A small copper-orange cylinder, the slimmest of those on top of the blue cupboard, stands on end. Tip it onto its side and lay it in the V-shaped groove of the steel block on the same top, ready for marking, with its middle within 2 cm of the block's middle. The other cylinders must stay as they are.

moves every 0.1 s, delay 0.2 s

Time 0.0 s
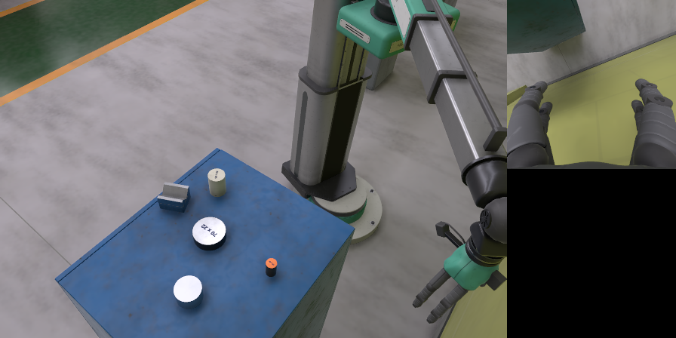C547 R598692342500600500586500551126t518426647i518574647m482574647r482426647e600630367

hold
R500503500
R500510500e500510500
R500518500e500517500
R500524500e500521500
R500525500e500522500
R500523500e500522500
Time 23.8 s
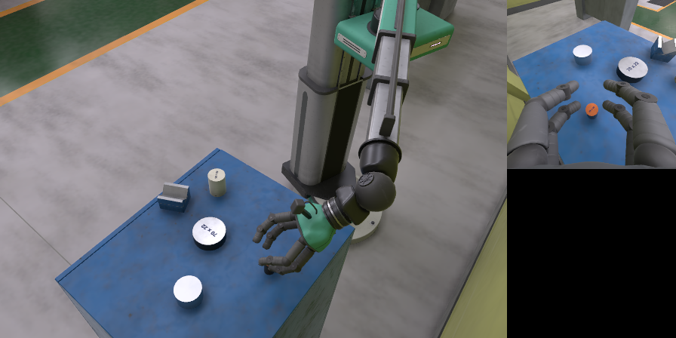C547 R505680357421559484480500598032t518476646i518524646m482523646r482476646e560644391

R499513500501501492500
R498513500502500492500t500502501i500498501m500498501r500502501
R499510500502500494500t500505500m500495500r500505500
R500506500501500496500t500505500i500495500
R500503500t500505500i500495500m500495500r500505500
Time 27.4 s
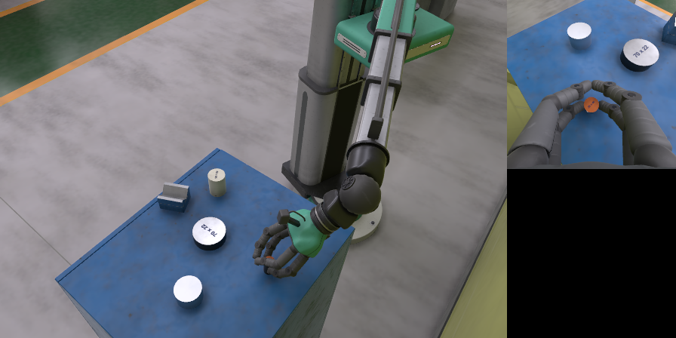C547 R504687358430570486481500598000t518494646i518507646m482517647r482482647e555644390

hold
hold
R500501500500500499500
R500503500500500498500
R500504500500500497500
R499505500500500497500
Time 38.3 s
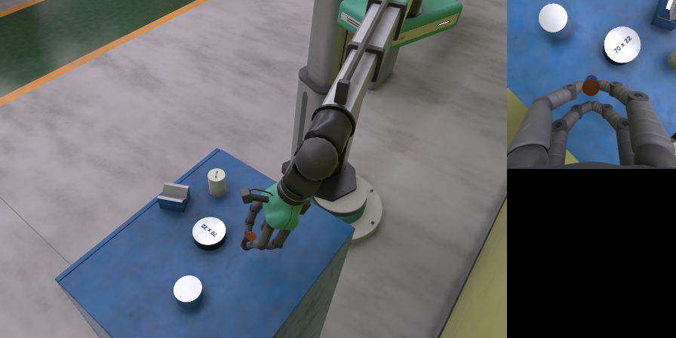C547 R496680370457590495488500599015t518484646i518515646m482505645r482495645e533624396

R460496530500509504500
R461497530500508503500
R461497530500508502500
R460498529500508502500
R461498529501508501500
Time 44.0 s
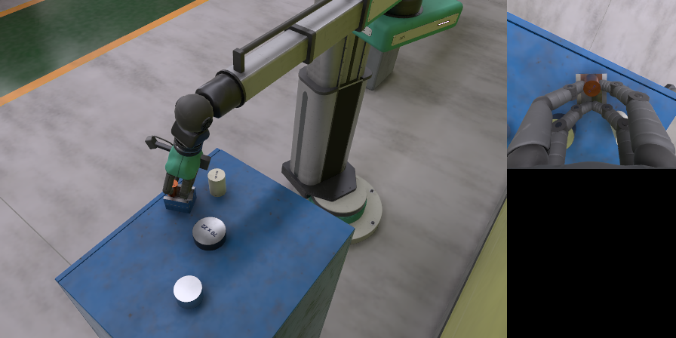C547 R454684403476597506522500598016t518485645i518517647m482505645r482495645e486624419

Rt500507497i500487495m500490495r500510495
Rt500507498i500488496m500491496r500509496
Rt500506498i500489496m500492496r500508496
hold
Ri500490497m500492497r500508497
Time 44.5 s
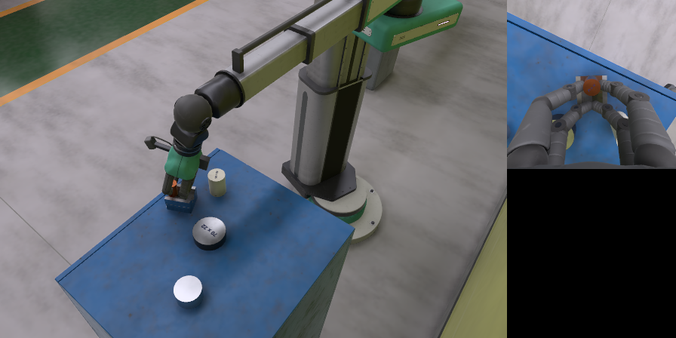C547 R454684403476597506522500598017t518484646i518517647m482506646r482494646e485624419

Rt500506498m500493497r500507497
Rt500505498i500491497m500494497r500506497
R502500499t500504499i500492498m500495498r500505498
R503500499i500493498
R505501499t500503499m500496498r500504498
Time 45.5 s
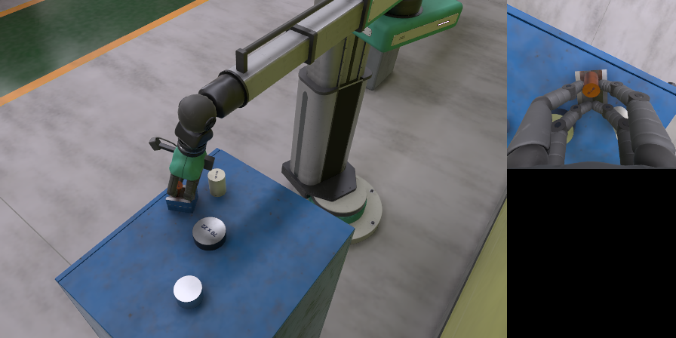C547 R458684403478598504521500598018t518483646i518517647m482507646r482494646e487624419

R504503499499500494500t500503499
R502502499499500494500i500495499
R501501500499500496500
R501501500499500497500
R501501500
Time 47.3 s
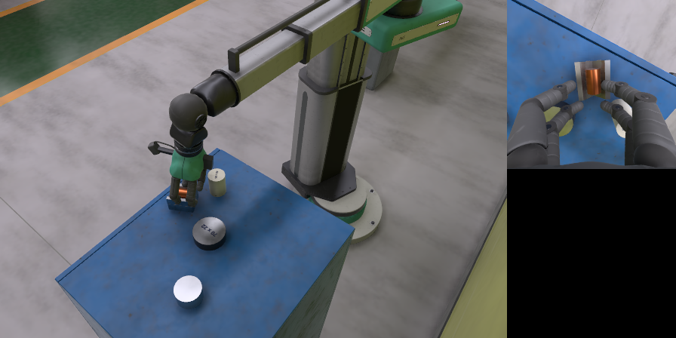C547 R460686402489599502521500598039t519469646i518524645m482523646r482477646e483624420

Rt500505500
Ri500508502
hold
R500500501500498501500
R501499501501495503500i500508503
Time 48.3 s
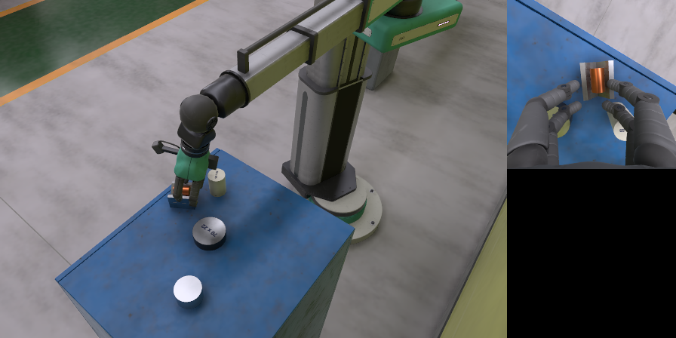C547 R460684402477597504515499599045t519473647i518534648m482526646r482474646e491624419

R506487498502500517500t500474499i500520498m500527499r500473499
R509485498503500518500t500474499i500523499m500528499r500472499
R513483498503500517500t500476500i500522500m500526500r500474500
R516483497502500515500t500485501i500515500
R518485497502500512500t500494500
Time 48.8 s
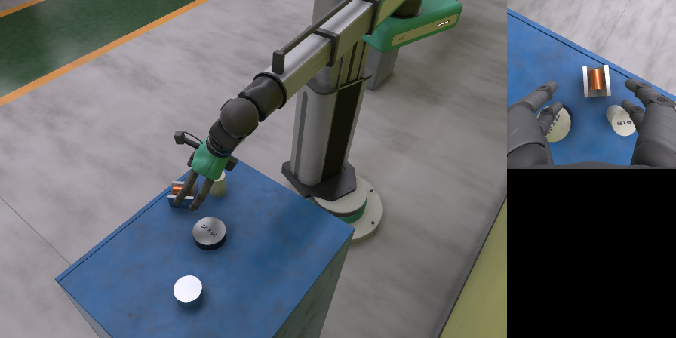C547 R464677402447585508515500599117t519433647i518567647m482566647r482434647e510624417

R516489497502500509500t500498500m500501500
R512493498501500506500
R507496499500500503500
hold
hold
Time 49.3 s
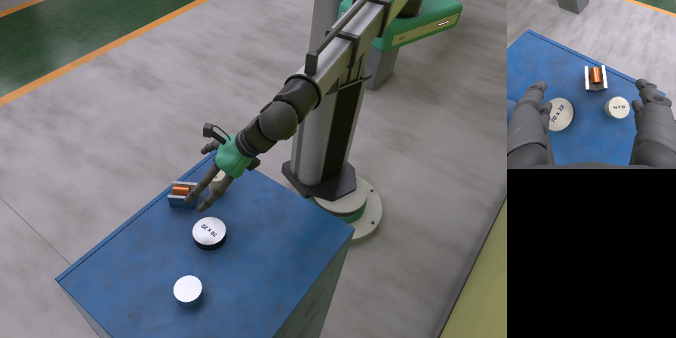C547 R471671401435576510515500599126t519426647i518574647m482574647r482426647e524624416

hold
hold
hold
hold
hold
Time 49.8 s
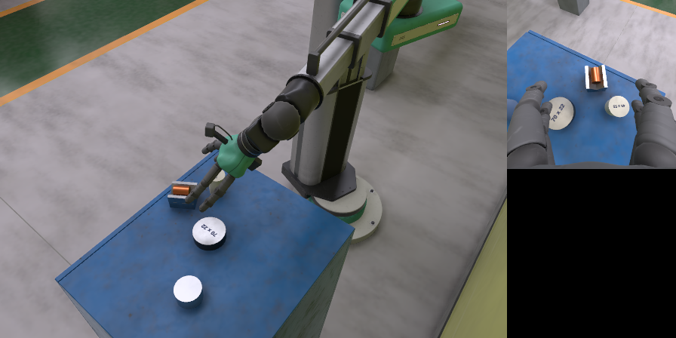C547 R471671401435576510515500599126t519426647i518574647m482574647r482426647e524624416

hold
hold
hold
hold
hold
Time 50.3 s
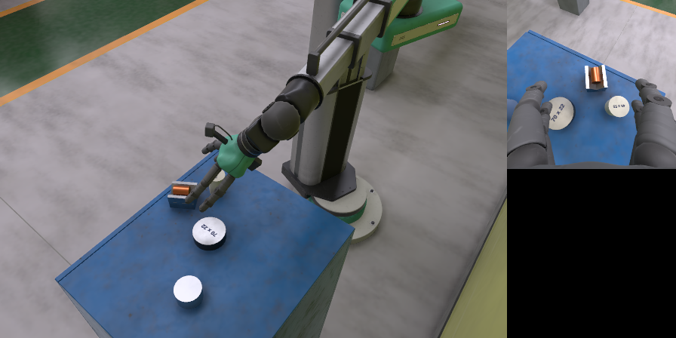C547 R471671401435576510515500599126t519426647i518574647m482574647r482426647e524624416

done
